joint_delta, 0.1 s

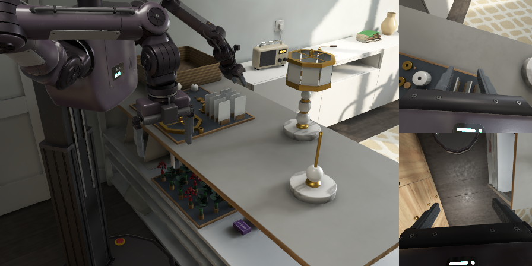R joints 159 55 -142 125 -78 33 -170, 382 -277 1122, 0 0 -100, 69 72 0, 110. L joints 40 104 -77 95 -33 -22 -34, 344 708 904, 27 52 -81, 90 -44 1, 48. Torso joints 766. Base. Camera 710 -1023 1594, -27 83 -48, 95 31 -1

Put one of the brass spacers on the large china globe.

R499499500499500500500500 L482499464432510542564500 B500500500
